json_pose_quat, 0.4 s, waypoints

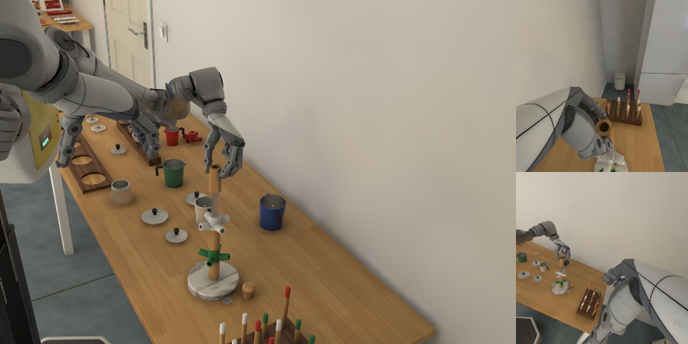R 363 -464 689, -11 24 -96, 90 43 0, 104, tips 9 -10 133, 25 112 135, 7 113 135, -11 113 131. L 533 -20 382, -27 -37 -89, -86 51 5, 24, tips 15 -27 134, 25 -67 135, 7 -68 134, -11 -47 61. Base. Camera 519 -1132 1059, 9 85 -52, 100 -7 6
{"right": {"position": [0.363, -0.464, 0.689], "rotation": [0.112, -0.531, -0.837, -0.071], "gripper": 0.104, "thumb": [0.009, -0.010, 0.133], "index": [0.025, 0.112, 0.135], "middle": [0.007, 0.113, 0.135], "ring": [-0.011, 0.113, 0.131]}, "left": {"position": [0.533, -0.020, 0.382], "rotation": [0.217, 0.484, -0.842, 0.095], "gripper": 0.024, "thumb": [0.015, -0.027, 0.134], "index": [0.025, -0.067, 0.135], "middle": [0.007, -0.068, 0.134], "ring": [-0.011, -0.047, 0.061]}, "base": [0.000, 0.000, 0.000]}

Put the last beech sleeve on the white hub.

{"right": {"position": [0.363, -0.463, 0.689], "rotation": [0.108, -0.534, -0.836, -0.068]}, "left": {"position": [0.533, -0.019, 0.313], "rotation": [0.218, 0.484, -0.842, 0.096], "gripper": 0.009, "thumb": [0.011, -0.039, 0.131], "index": [0.024, -0.060, 0.133], "middle": [0.007, -0.065, 0.133]}, "base": [0.000, 0.001, 0.000]}
